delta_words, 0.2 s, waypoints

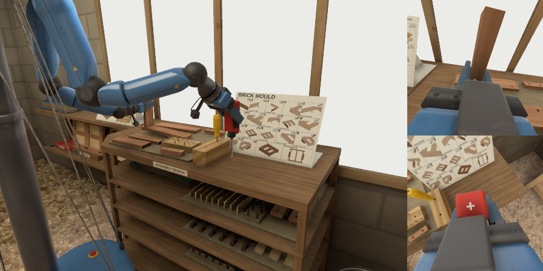R 100 220 901, 57 71 40, 57 0 -82, 46. L -320 267 1500, 53 0 85, 85 7 -53, 22. Base. Camera 455, -1 30 95, 100 3 0

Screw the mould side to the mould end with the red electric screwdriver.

R left 1 up 1 tipaway 0 close 10 L left 1 down 20 tipnear 2 tipright 1 close 22 B500500500
